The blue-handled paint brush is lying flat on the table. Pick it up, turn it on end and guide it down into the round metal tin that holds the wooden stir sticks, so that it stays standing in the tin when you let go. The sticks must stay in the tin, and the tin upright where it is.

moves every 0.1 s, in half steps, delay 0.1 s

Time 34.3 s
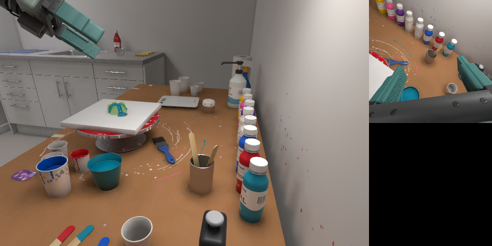C524 R457510368580559514542463417094e395418304

hold
R503506503
R510512508500500502500
R520526516507504505500
R530540524514508509494
R535548529520512516500
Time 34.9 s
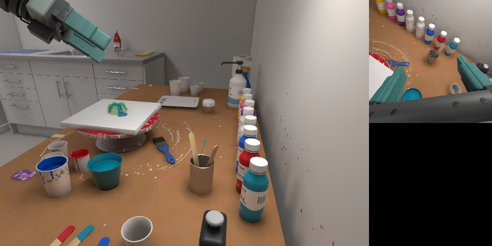C524 R461516371578561515541469414088e398420309

R533548530525514519497
R528544527527516521500
R524540523526518523497
R523540522526518523500
R519538520524518523497
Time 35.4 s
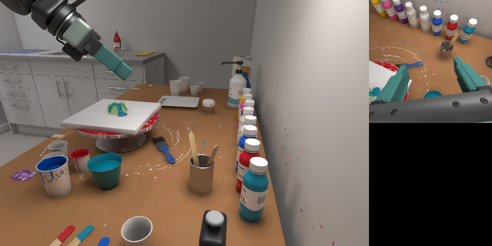C524 R468527378567571519530497405082e405426317

R518536518524520523500
R516532517524520523497
R516534517522520524500
R516534517520520524497
R514534515520522524500
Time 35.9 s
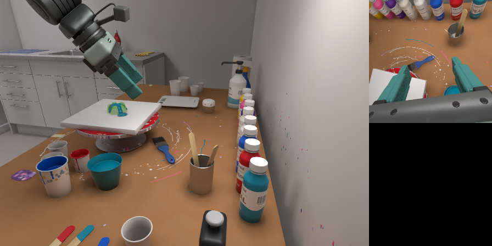C524 R472536383556580523512520403073e411429320

R514532515520522524497
R514532515518522525500
R516534515516524527500
R514532515516524527500
R511532514516524525495
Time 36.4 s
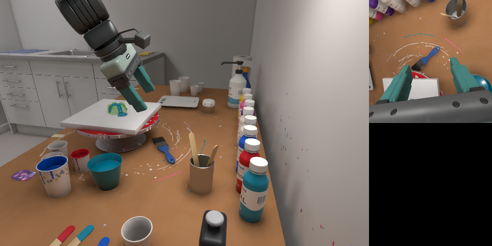C524 R477546387540588527481536409070e426436321

R511532514514524526500
R511534514512524528497
R513532513512526526500
R511532514510526526500
R511534514510526526500
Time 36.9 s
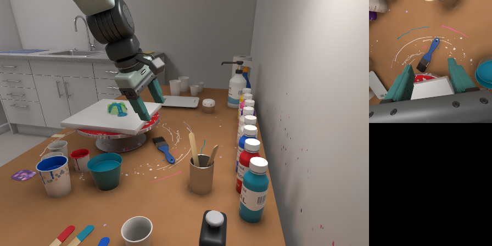C524 R480554391524592529452538421062e441445319

R511536514508526527496
R509536514508526527500
R511538514506526527500
R511538514506526527500
R511540514504526528496
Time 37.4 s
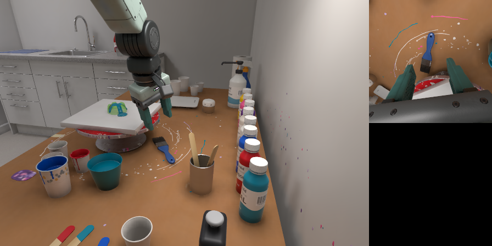C524 R483564395508595531426527438058e453458317

R511544514502528528500
R512546516502528526500
R514556515502528526500
R512566518500528527500
R512574518498522521500
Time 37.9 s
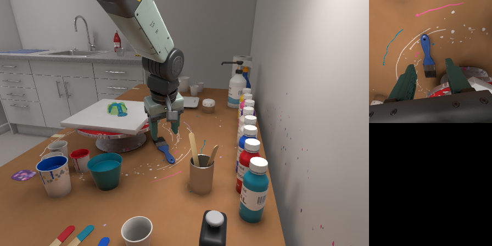C524 R486576398494594532410508458054e460472318

R510576516499512513500
R506564511
R504546507500502502500
R501522504
R500508500
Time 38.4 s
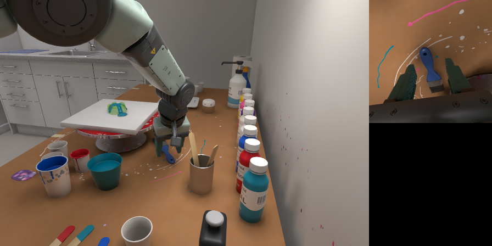C524 R487593402488594532406500466054e463491323

hold
hold
R500500500
R500502500
R500506502
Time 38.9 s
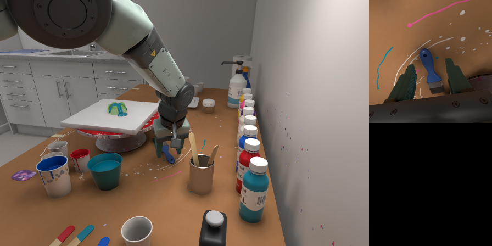C524 R487593402488594532406500466054e463491323

R498508502
R498510502
R500510502
R500510502500500500488
R500510500
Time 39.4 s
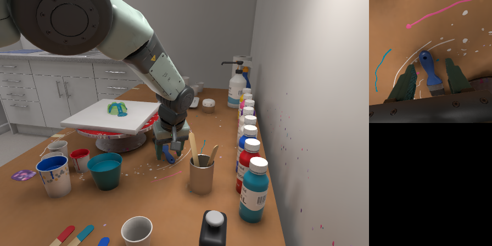C524 R487596402488594532406500466054e463494324

R500510500
R500510500
R500510500
R500512500
R500512500
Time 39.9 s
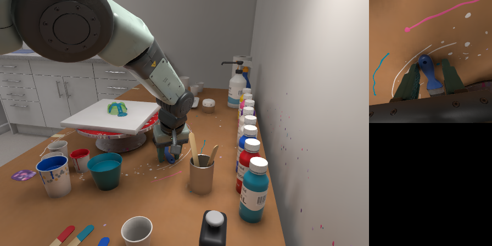C524 R487598402488594532406500466042e463496324

R500512500
R500500500
hold
hold
hold
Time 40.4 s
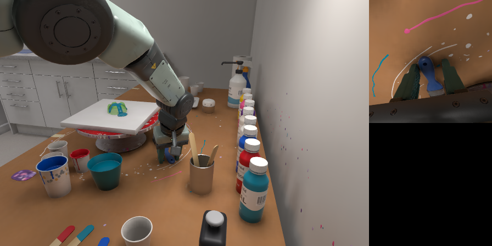C524 R487599402488594532406500466042e463496325

hold
hold
R500500500500500500473
hold
hold
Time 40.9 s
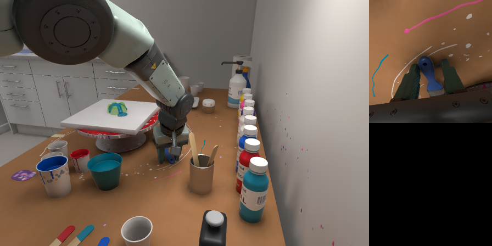C524 R487599402488594532406500466027e463496325

hold
hold
hold
R503490493
R505480487498498498500
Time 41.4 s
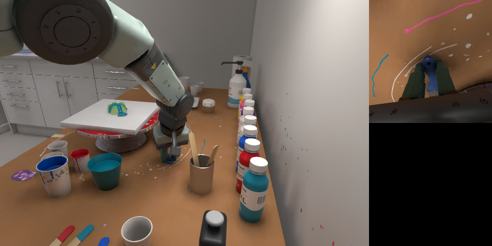C524 R487598402488594532406500466024e463495324

R509462477492496492500
R512452471485496487500
R514444470479494480500
R516444470474494477500
R516438472472494475500
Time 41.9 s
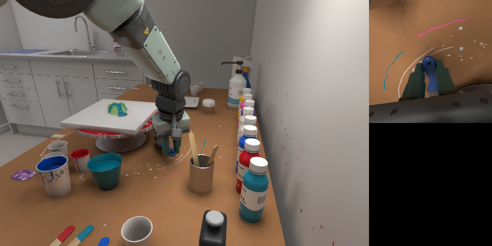C524 R491586394501598518408508461024e458480327

R520428471470492476500
R520424471469492478500
R521422473469494478500
R519422475469494478500
R520420477469494478500
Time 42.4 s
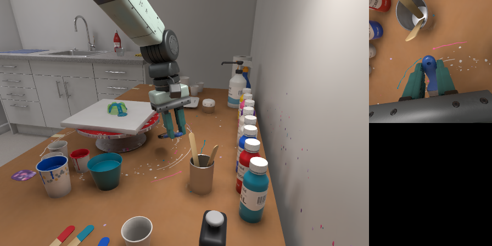C524 R496566387521597491413514452024e446467333

R518422478469494478500
R518422480467494479500
R518424482467494481500
R517424482467494481500
R517426482467494481500
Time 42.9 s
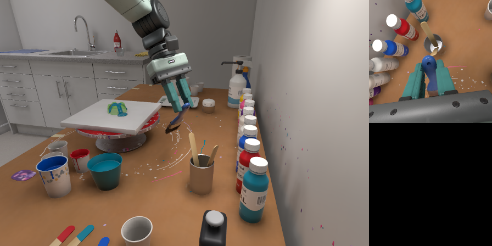C524 R501547382538587468418515444024e438463338

R517428482467496481500
R517430482467496483500
R517432482466496483500
R517440482466498483500
R517444482464498483500
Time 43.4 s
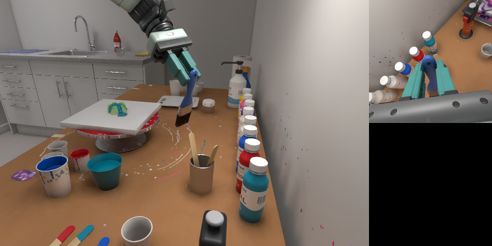C524 R505527377553563444423509437024e431465344

R518454480464498485500
R518464478466498485500
R519484475468498486500
R517500476475498489500
R514512479484500493500
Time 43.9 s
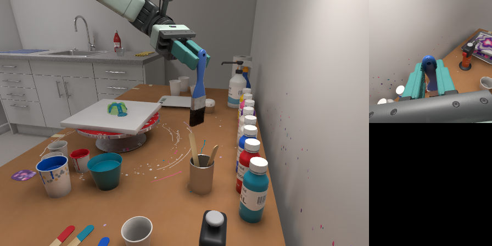C524 R510520371561537430425499434024e430472348

R509514486493500497500
R505512493
hold
R500502500500500500500
hold
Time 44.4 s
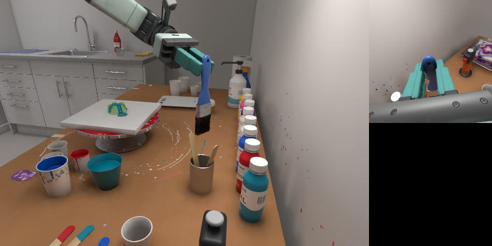C524 R511522369561534429425498434024e430473349

R500502500
R500508500
R500522500
R500542500
R500560500500500498500
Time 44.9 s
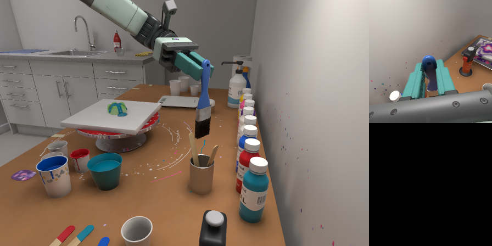C524 R511526369561534429425498434024e431475349

R500574500
R500578500
R500578500
R500568500
R500558500
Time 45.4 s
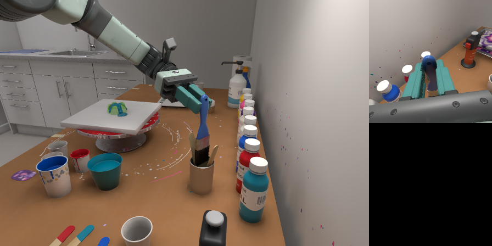C524 R511546369562534429425498434024e432488352

R500552500
R500542500
R500532500
R500524500
R500522500
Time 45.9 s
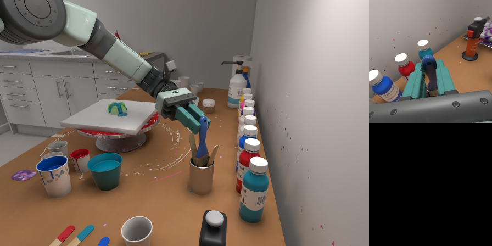C524 R511557368561534429425498434024e433496353

R500520502
R500518500
R500516500
R500510500
R500506500
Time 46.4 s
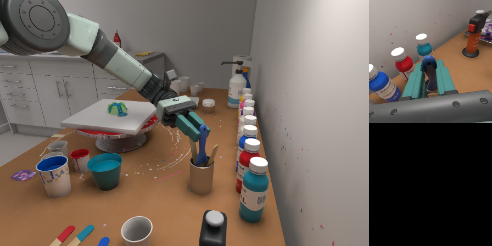C524 R511561369561534429425498434024e434500353

R500502500
hold
hold
R500500500500502500516
hold
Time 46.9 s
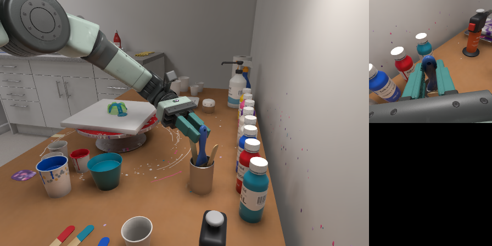C524 R511561369561534428424498435024e434501353

R500500500500500500500
hold
hold
R495496505
R490490512
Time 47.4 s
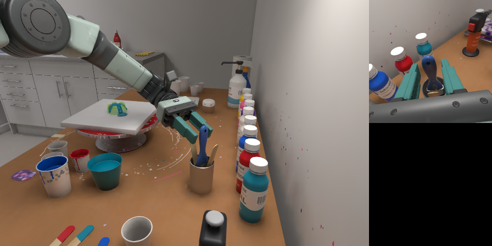C524 R511561369561534428424498435040e433501353

R480478523
R472466531500500500503
R466450540
R461436545500500500516
R461426545
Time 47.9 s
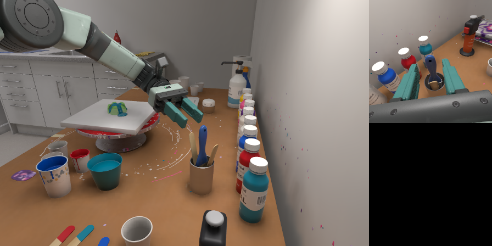C524 R503550378561534429425498434055e429498356

R466428540500500500504
R472434533
R477444524
R485460516
R492474510
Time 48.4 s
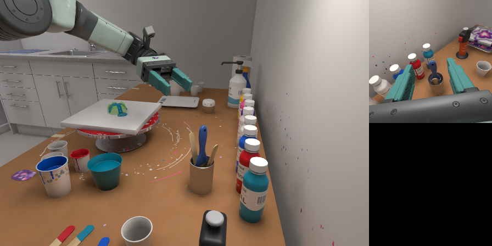C524 R496534386561534429425498434059e424494358

hold
hold
R500500500
hold
hold
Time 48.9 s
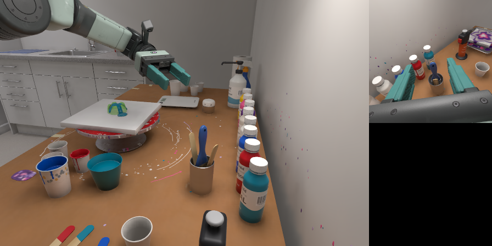C524 R496533386561534429425498434059e424494358

hold
hold
hold
hold
hold
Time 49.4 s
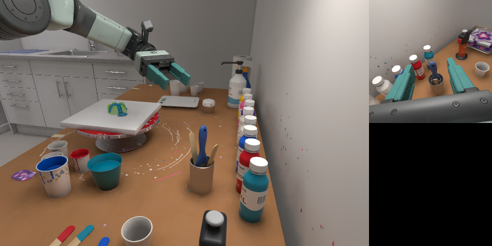C524 R496533386561534429425498434059e424494358

hold
hold
hold
hold
hold
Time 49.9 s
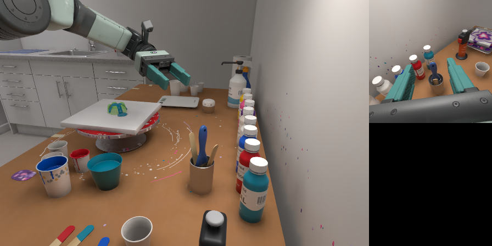C524 R496533386561534429425498434059e424494358

hold
hold
hold
hold
hold
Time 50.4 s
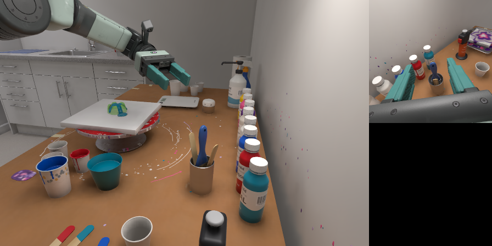C524 R496533386561534429425498434059e424494358

done
